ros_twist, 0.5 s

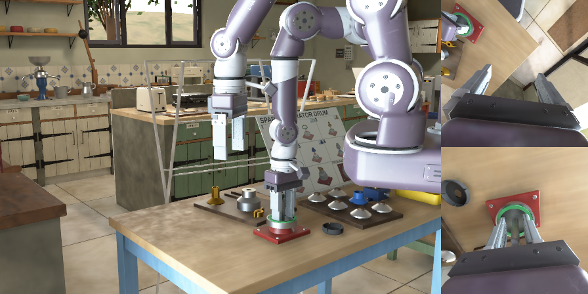R 318 -61 897, -1 0 -100, 51 86 -1, 36. L 380 164 1112, 0 0 -100, 0 100 0, 94. Base. Camera 22 1088 1315, 37 -91 -20, -93 -38 -1

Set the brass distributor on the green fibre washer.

right_twist: {linear: {x: 0.000, y: 0.001, z: -0.004}, angular: {x: 0.00, y: 0.01, z: 0.00}}
right_gripper: {position: 0.026}
left_twist: {linear: {x: 0.001, y: 0.000, z: 0.000}, angular: {x: 0.00, y: 0.00, z: 0.00}}
left_gripper: {position: 0.094}
cmd_vel: {linear: {x: 0.000, y: 0.000}, angular: {z: 0.000}}
